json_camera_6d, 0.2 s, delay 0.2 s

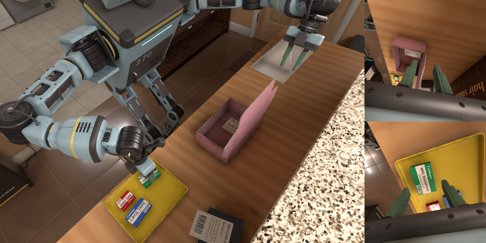R -130 182 780, 7 59 80, 69 55 -47, 67. L 388 -205 793, -22 79 56, 75 51 -42, 34. Base. Camera 1590, -7 -59 -80
{"right": {"position": [-0.130, 0.182, 0.780], "rotation": [0.719, -0.588, 0.370, 0.691, 0.550, -0.469], "gripper": 0.067}, "left": {"position": [0.388, -0.205, 0.793], "rotation": [0.617, -0.332, 0.713, 0.754, 0.508, -0.416], "gripper": 0.034}, "base": [0.000, 0.000, 0.000]}

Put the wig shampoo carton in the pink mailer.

{"right": {"position": [-0.123, 0.204, 0.817], "rotation": [0.709, -0.590, 0.386, 0.702, 0.538, -0.467], "gripper": 0.067}, "left": {"position": [0.388, -0.204, 0.793], "rotation": [0.617, -0.332, 0.713, 0.754, 0.508, -0.416], "gripper": 0.034}, "base": [0.000, 0.000, 0.000]}
